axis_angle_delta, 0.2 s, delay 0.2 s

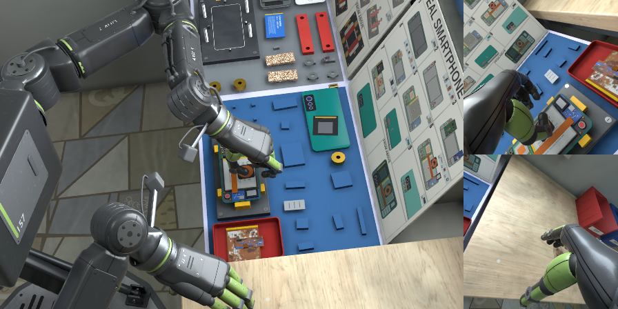R 491 -155 175, 0 0 -100, 100 0 0, 96, tips 15 -12 123, 21 106 124, 4 106 125, -13 107 122, -28 104 102. L 492 174 44, 4 1 -100, -100 3 -4, 12, tips 17 -28 106, 17 -67 108, 6 -43 74, -10 -40 66, -22 -39 60. Base. Camera 740 -680 1264, -20 58 -79, 97 20 -9

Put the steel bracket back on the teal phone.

right position: 0.0 0.0 0.0; rotation: -0.86 -0.50 0.08 0.1
left position: 3.2 -1.4 0.0; rotation: 0.01 0.02 -1.00 28.1; gripper: 1.2; thumb: 0.0 0.0 0.0; index: 0.0 0.0 0.0; middle: 0.0 0.0 0.0; ring: 0.0 0.0 0.0; little: 0.0 0.0 0.0
base: 0.0 0.0 0.0
